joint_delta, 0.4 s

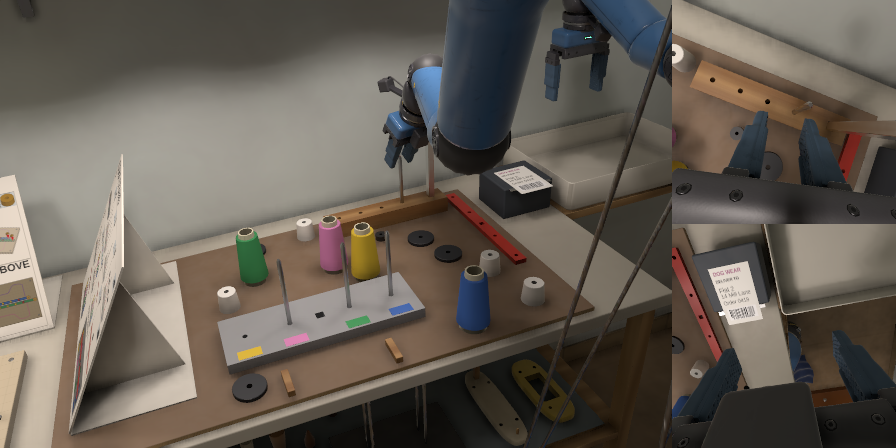R joints 4 26 88 0 -114 -4, 578 -251 271, 0 0 -100, 0 -100 0, 94. L joints -16 20 74 -14 -69 -150, 648 108 175, 47 11 -87, 21 -98 -1, 33. Torso joints 845. Base. Camera -410 529 694, 84 -21 -51, -30 -95 -10

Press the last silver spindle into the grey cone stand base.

R500499501500499500500 L493556350503589513500 B500500500
